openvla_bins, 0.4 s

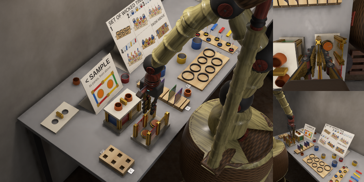R 58 82 1683, -3 67 74, 80 46 -38, 16. Base. Camera 1398, 2 -68 -74

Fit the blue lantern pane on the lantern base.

148 81 130 128 128 128 31 128 128 128
